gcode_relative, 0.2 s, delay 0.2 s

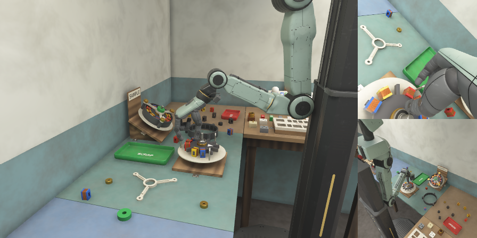R 424 111 118, -5 -1 -100, 97 24 -5, 25, tips 20 24 150, 20 83 150, 8 52 89, -14 48 80. Base. Camera 204 1029 512, 26 -91 -32, -96 -27 0

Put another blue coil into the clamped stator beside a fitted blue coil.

G91 G1 X0.1 Y0.9 Z16.7 A0.0 B0.0 C0.0 S20.6
M100 (thumb) -0.5 7.6 -1.0
